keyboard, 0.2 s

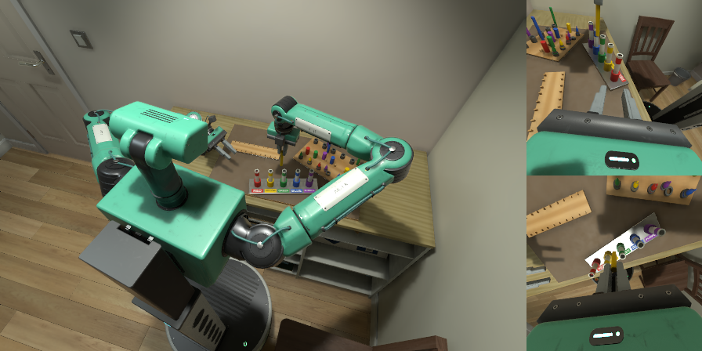R 64 824 732, 0 100 0, 91 0 -41, 11. L -150 910 794, 74 44 -51, -56 -1 -83, 30. Base. Camera 1044, -1 80 60, 100 1 0

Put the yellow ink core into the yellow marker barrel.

R> a29 r5 s15 x2
